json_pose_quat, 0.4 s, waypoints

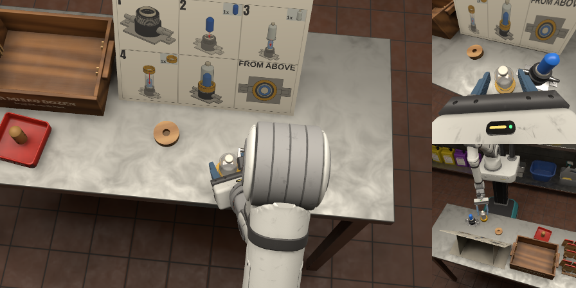R 542 33 75, 74 25 -62, 32 -95 0, 62. Camera 139 58 1192, 37 0 -93, 2 -100 0
{"arm": {"position": [0.542, 0.033, 0.075], "rotation": [0.069, -0.888, -0.148, -0.429], "gripper": 0.062}}

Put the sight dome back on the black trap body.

{"arm": {"position": [0.544, 0.034, 0.054], "rotation": [0.069, -0.888, -0.148, -0.431], "gripper": 0.054}}
